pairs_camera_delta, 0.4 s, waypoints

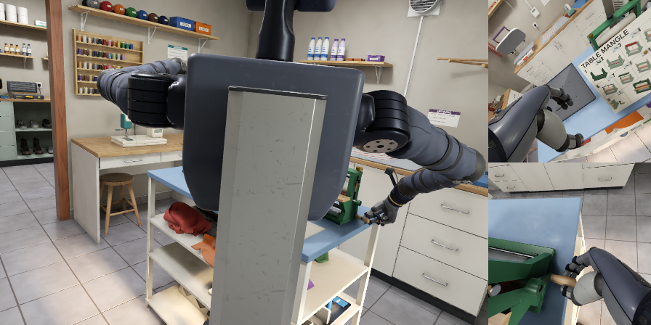R 480 221 1220, -79 52 32, 58 46 67, 13, tips 15 33 124, 23 61 125, 6 61 125, -10 43 56, -22 42 51. L -181 -166 1242, -10 97 24, -72 10 -69, 56, tips 15 -11 124, 23 -83 125, 7 -83 125, -10 -40 66, -21 -39 60. Base. Camera 499, 10 -97 -24

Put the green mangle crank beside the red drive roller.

R: position x=+0 y=+0 z=+0 rotation rx=+0.1 ry=-0.5 rz=-0.1 grip=-1 thumb thumb_x=+0 thumb_y=-1 thumb_z=+0 index index_x=+0 index_y=+1 index_z=+0 middle middle_x=+0 middle_y=+1 middle_z=+0 ring ring_x=+0 ring_y=+0 ring_z=+0 little little_x=+1 little_y=+0 little_z=+0 | L: position x=+0 y=+0 z=+0 thumb thumb_x=+0 thumb_y=+0 thumb_z=+0 index index_x=+0 index_y=+0 index_z=+0 middle middle_x=+0 middle_y=+0 middle_z=+0 ring ring_x=+0 ring_y=+0 ring_z=+0 little little_x=+0 little_y=+0 little_z=+0 | base forward=+0 left=+0 turn_left=+0.0
